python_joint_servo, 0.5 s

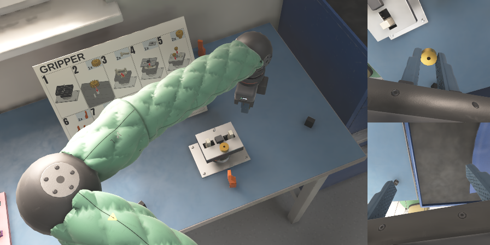R joints 112 54 -91 96 -76 105 -136, 773 -355 364, 0 0 -100, 0 -100 0, 110. L joints 112 32 -112 112 104 -74 119, 693 43 140, 0 -1 -100, 70 -71 1, 24. Torso joints 520. Camera 257 396 969, 49 -19 -85, -48 -87 -8
right.servo_j([1.951, 0.946, -1.580, 1.681, -1.318, 1.837, -2.374])
right.gripper.move(0.110)
left.servo_j([1.961, 0.563, -1.952, 1.956, 1.810, -1.291, 2.076])
left.gripper.move(0.024)
torso.move(0.520)

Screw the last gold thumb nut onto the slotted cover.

right.servo_j([1.951, 0.947, -1.581, 1.678, -1.318, 1.837, -2.377])
left.servo_j([2.014, 0.705, -2.049, 2.003, 1.799, -1.271, 2.714])
left.gripper.move(0.000)
